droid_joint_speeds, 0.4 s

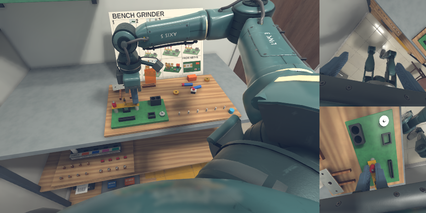R joints 104 52 -107 107 -83 82 -7, 443 -235 85, 0 0 -100, -86 50 0, 13. L joints 147 40 -114 101 133 -98 55, 376 179 340, 0 0 -100, 0 -100 0, 110. Torso joints 333. Base. Head -40 46. Camera 91 -52 442, 53 -45 -72, -65 -76 0

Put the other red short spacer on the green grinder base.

[-0.04, -0.01, -0.02, 0.01, -0.06, -0.04, 0.03, 0.75, 0.00, 0.00, 0.00, 0.00, 0.00, 0.00, 0.00, 0.00, 0.000, 0.000, 0.000, 0.000, 0.00, 0.00]
